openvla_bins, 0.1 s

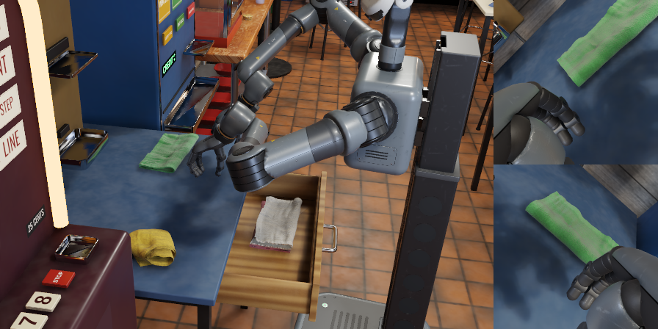R -60 -76 1968, 2 88 48, -99 -6 15, 38, tips 17 20 124, 26 74 125, 6 74 125, -15 74 121. L -114 18 1803, 2 89 45, 95 13 -29, 38, tips 17 -19 124, 26 -74 125, 6 -74 125, -15 -74 121. Base. Camera 1705, 3 -88 -48

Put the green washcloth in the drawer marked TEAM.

118 124 135 128 127 130 101 128 128 128 128 128 128 128 128 128 128 128 128 118 125 135 128 128 128 101 128 128 128 128 128 128 128 128 128 128 128 128 128 128 128
